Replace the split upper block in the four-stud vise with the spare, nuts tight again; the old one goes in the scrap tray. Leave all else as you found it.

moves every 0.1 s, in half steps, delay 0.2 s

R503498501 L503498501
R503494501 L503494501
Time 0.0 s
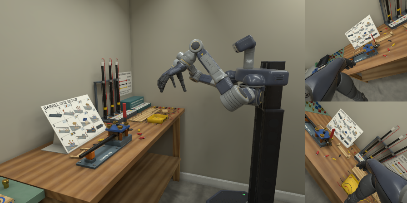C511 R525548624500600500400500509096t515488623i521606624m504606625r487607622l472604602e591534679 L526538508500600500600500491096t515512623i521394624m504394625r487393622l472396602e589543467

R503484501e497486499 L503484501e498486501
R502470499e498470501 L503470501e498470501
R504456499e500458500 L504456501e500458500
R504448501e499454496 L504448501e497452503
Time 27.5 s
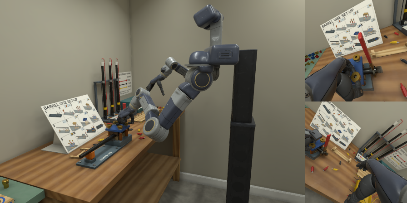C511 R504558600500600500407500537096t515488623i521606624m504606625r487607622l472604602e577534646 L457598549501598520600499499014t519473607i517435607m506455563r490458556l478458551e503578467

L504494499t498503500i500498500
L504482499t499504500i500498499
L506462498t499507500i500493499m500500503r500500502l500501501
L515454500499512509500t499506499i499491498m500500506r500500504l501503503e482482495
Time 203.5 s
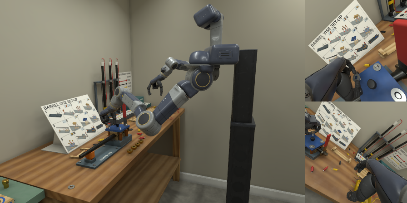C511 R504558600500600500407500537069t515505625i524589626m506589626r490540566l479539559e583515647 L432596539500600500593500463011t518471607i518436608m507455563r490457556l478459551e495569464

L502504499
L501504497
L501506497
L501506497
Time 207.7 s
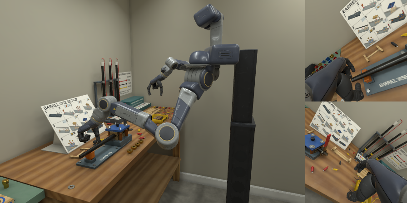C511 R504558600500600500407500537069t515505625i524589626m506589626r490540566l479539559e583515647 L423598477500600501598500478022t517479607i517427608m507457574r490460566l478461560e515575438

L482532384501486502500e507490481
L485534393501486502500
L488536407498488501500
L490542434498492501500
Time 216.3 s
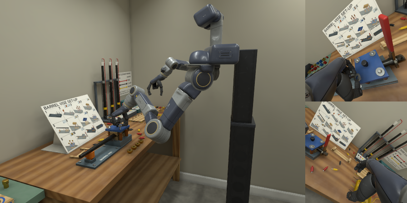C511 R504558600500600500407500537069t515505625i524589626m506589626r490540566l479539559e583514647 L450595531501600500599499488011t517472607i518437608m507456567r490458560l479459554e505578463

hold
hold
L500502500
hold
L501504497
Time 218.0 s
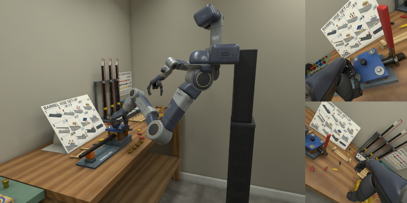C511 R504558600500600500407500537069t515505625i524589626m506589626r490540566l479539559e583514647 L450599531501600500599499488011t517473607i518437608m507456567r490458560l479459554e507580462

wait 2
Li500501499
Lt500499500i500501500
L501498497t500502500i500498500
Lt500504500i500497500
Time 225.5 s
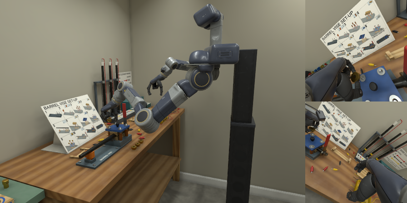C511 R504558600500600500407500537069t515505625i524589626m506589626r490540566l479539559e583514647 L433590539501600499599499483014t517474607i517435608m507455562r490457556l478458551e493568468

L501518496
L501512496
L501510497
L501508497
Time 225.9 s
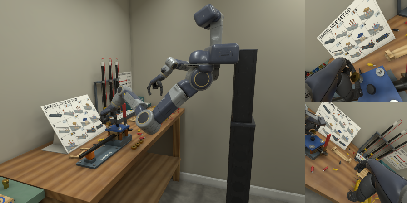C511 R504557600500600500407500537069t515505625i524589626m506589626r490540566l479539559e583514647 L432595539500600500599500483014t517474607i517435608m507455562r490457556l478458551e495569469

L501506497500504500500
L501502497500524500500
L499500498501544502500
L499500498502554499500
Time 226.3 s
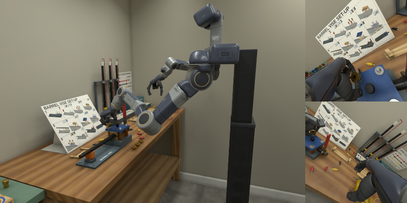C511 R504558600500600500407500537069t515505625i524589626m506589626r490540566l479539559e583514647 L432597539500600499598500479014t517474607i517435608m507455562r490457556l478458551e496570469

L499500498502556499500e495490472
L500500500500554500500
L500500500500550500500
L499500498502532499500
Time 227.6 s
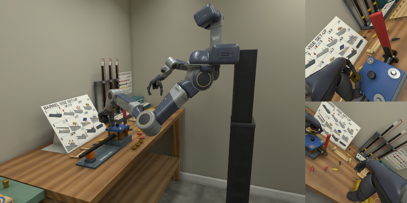C511 R504557600500600500407500537069t515505625i524589626m506589626r490540566l479539559e583514647 L432597539500600500570500428015t518474607i518433608m507455562r490457556l478458551e495568461

Lt498507500i499491499m500501505r500500503l501502503
Lt499505499m500502507r500501504l501503504
Li500495500m500501508r500502507l500501503
Li500499500m500500506r500501504l501502503
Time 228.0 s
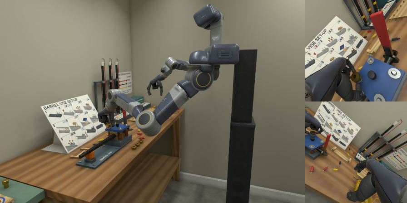C511 R504558600500600500407500537069t515505625i524589626m506589626r490540566l479539559e583514647 L432597539500600500570500428024t516480608i517428608m507455564r490458557l478458552e495568460

Lm500500504r500499503l501502503
L502498499m500500503r500500502
L502496499r500500502l500500502
L502490499
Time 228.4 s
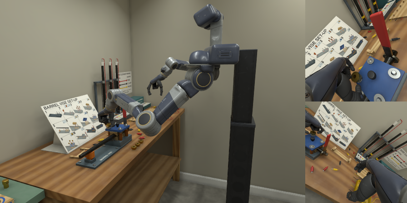C511 R504557600500600500407500537069t515505625i524589626m506589626r490540566l479539559e583514647 L432597539500600500570500428028t516483607i516424608m507456572r490459563l479461556e495568460

L504484499r500500502
L509468495l500499501
L522456489500496500500r500501501
L554466473500476500500e516512478
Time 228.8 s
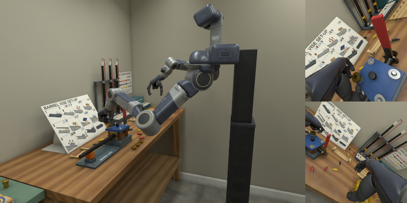C511 R504558600500600500407500537069t515505625i524589626m506589626r490540566l479539559e583514647 L432596539500600500570500428028t516483607i516424608m507456574r490459565l478462558e495568461

L589484457500456500500e542536472
L606496450500448500500e556550478
L608502449499448498500e562552489
L606510450497448499500e565550499
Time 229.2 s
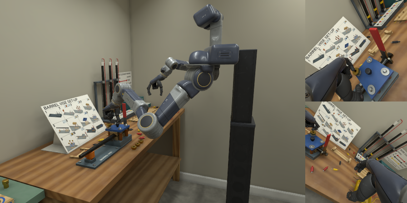C511 R503558600500600500407500537069t515505625i524589626m506589626r490540566l479539559e583515647 L443589533500600500581500441028t516483607i516424608m507456574r490460566l478461559e499571456

L599522454497450499500e569548506
L571556467497466499500e582550501
L540586479497486499500e596546499
L518592490e590536501
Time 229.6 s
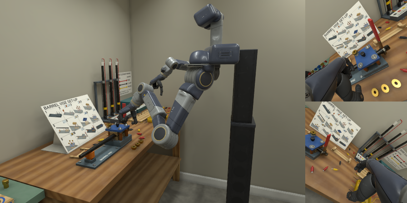C511 R504557600500600500407500537069t515505625i524589626m506589626r490540566l479539559e583514647 L465591523499600501597501476028t516483607i516424608m507456574r490460566l478461559e514583454

L505584496e573524504
L502570499500500500500e554516506
L502554499e539510504
L504538499
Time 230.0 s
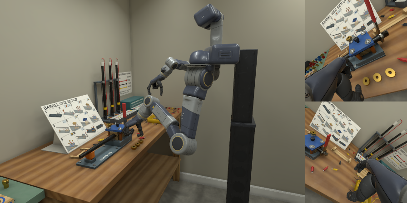C511 R504557600500600500407500537069t515505625i524589626m506589626r490540566l479539559e583514647 L470607520500600500598500483028t516483607i516424608m507456574r490460566l478461559e534591454

L504526499
L502512499
hold
hold
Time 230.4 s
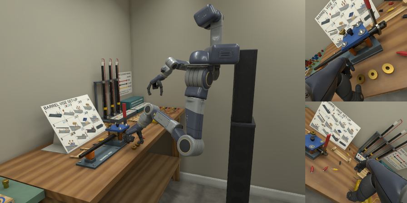C511 R504558600500600500407500537069t515505625i524589626m506589626r490540566l479539559e583515647 L471619520500600500598500483028t516483607i516424608m507456574r490460566l478461559e540592455

hold
L501518497
L501534497
L503534497
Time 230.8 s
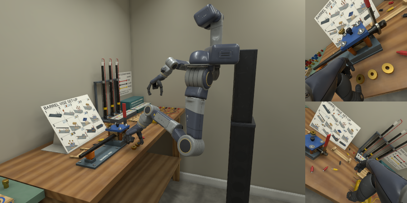C511 R504558600500600500407500537069t515505625i524589626m506589626r490540566l479539559e583515647 L470619520500600500598500483028t516483607i516424608m507456574r490460566l478461559e540592455

L504524499
hold
L501502497
hold
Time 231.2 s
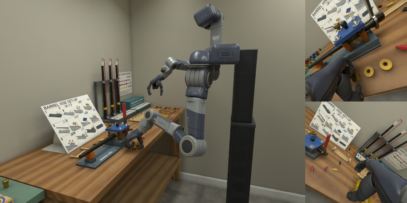C511 R504557600500600500407500537069t515505625i524589626m506589626r490540566l479539559e583515647 L471626520500600500598500483028t516483607i516424608m507456574r490460566l478461559e543592453

hold
Lt501496500i501504500
Lt501495500i501505500
Li501505500
Lt500497500i500505500
Li500505500
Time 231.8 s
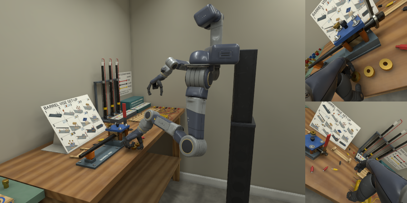C511 R504558600500600500407500537069t515505625i524589626m506589626r490540566l479539559e583515647 L471626520500600500598500483024t516480607i517427608m507456574r490460566l478461559e543592453

Li500505500
Lt501497500i501505500
Lt501496500i501505500
Lt500499499i500501499
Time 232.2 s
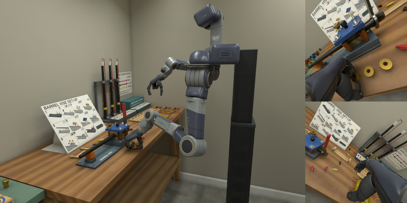C511 R504558600500600500407500537069t515505625i524589626m506589626r490540566l479539559e583515647 L471626520500600500598500483018t516477607i517432608m507456574r490460566l478461559e543592453

Lt500495498i501505497m500500498r500500498l501500499
Lt500491496i501509495m500500497r500500497l501500497
Lt501490497i502510496m500500497
L502498499t501490497i502512496m500500497r500500497l501500497
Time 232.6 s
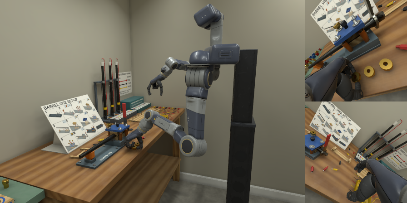C511 R504558600500600500407500537069t515505625i524589626m506589626r490540566l479539559e583515647 L471626520500600500598500483016t517476606i518434607m507456574r490460566l478461559e543592453

L502492499m500500497r500500497
L501480497m500500497l501499498
L502452499t500490496i502511495m500500497r500500497l500500498
L500422500e469498514
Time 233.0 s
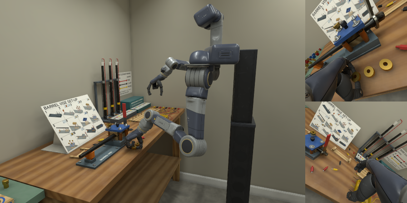C511 R504558600500600500407500537069t515505625i524589626m506589626r490540566l479539559e583515647 L470626520500600500599500483014t517474607i518435608m507456569r490460562l479461555e542592454

L502400499m500500497r500499497l500500498e436488503
L499390498e408476495
L490388503500498500500m500500497r500499498l500499499e387462500
L476396512500496500500e378450511
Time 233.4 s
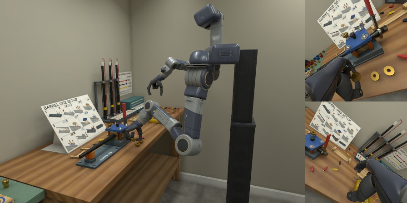C511 R504558600500600500407500537069t515505625i524589626m506589626r490540566l479539559e583514647 L470610520500600500599500483014t517474607i518435608m507456566r490460559l479460553e536592455

L446432529500490500500e389446526
L421470544500484500500m500499499r500499499l500499499e408450539
L421492544502484499500e435460539
L437506534502486499500
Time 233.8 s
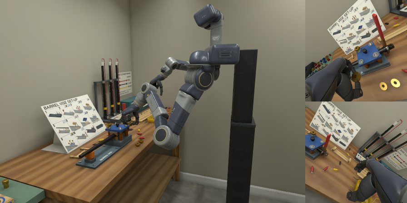C511 R504557600500600500407500537069t515505625i524589626m506589626r490540566l479539559e582514647 L466591522500600500599500485014t517474607i518435608m507456563r490459557l478460552e511582458

L464520518r499498499
L487530504
L499528496
L501518497
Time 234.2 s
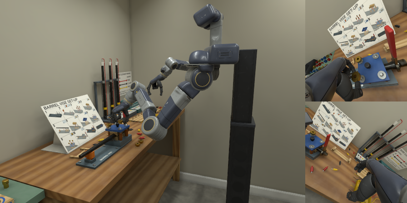C511 R503558600500600500407500537069t515505625i524589626m506589626r490540566l479539559e583514647 L450591532501600500600499496014t517474607i518435608m507455563r490458556l478459551e502576465

L501512497
L501508497
L501508497
L501506497501502502500
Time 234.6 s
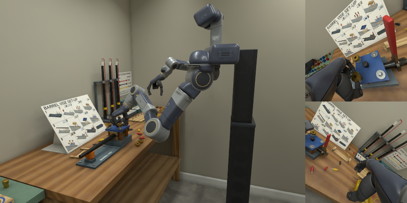C511 R504557600500600500407500537069t515505625i524589626m506589626r490540566l479539559e583514647 L450595532501600500600499496014t517474607i518435608m507455563r490457556l478459551e504578465

L502504499501522502500
L501500502500544500500
L500500500500554500500e505496463
L500500500500556500500
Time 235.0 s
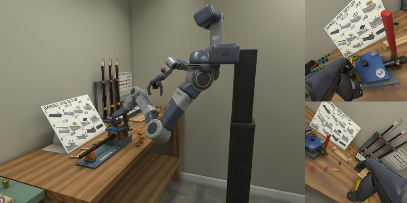C511 R504557600500600500407500537069t515505625i524589626m506589626r490540566l479539559e583514647 L450597531500600500599500490014t517474607i518435608m507455563r490457556l478459551e506579463

L501500502500556500500
L503500501500550500500
L502500499500530500500
L502500499500512500500
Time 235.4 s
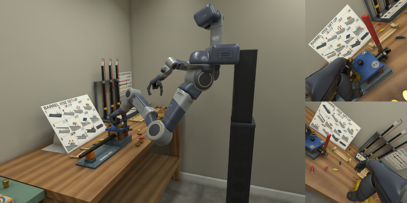C511 R504557600500600500407500537069t515505625i524589626m506589626r490540566l479539559e583515647 L450597532500600500587500450014t517474607i518435608m507455563r490457556l478459551e507578456

hold
hold
Lt500493497i501509496
Lt500498499i500503499
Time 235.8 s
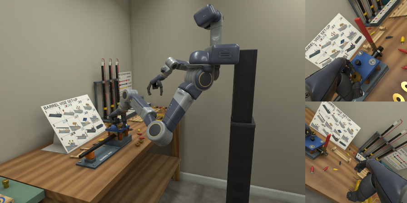C511 R504557600500600500407500537069t515505625i524589626m506589626r490540566l479539559e583515647 L449597532500600500579500438014t517474607i518435608m507455563r490457556l478459551e507577454

Lt500501500i500499500
Lt500502500i500498500
Lt500504500i500498500
Lt499505500i500497500
L502498499t498509501i499491500m500501505r500502504l500500503
Lt499505499i499492499m500501506r500501503l500501503
Lt500502499i499495499m500500506r500502507l501502506
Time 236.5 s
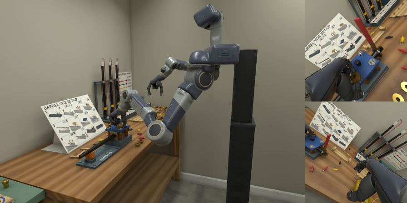C511 R504558600500600500407500537069t515505625i524589626m506589626r490540566l479539559e583515647 L450597532500600500579500438020t517478607i517431608m507455563r490457556l478459551e507577454

Lm500500506r500501504l501501503
Lm499500505r500500504l500500503
L501498497m499500504r500500502l500500502
L501496497m500500502r500500502
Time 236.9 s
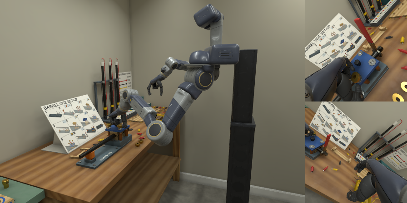C511 R504557600500600500407500537069t515505625i524589626m506589626r490540566l479539559e583515647 L450597532500600500579500438028t516482606i516423607m507456570r490459562l478460556e507577454

L502490499r500500502
L504484499r500500502l501500501
L508470500r500501501
L521458500500494500500
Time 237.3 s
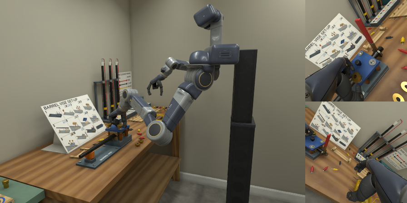C511 R504558600500600500407500537069t515505625i524589626m506589626r490540566l479539559e583515647 L450596532500600500579500438028t516482606i516423607m506456574r490459564l478460558e506577454

L554466500499472498500e499500509
L587486498499448498500e517520520
L602508499500438500500e529534533
L596528499500440500500
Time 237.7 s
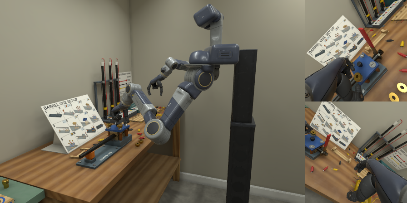C511 R503557600500600500407500537069t515505625i524589626m506589626r490540566l479539559e583514647 L455589532500600500584500446028t516482606i516423607m506456574r490460566l479460559e505576455

L565560499498464501500
L531586499498488501500e569538493
L511590496e565530486
L503578497e555522489
